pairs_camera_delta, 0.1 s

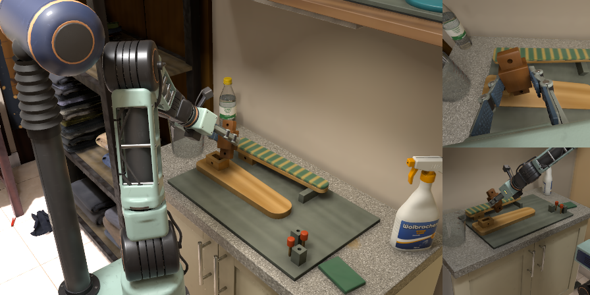R 13 -27 1432, 54 31 79, 79 14 -60, 53. Base. Camera 865, -1 -86 -51

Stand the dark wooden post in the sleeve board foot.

position x=-13 y=-7 z=+15 rotation rx=+8.5 ry=+5.3 rz=-0.3 grip=-10
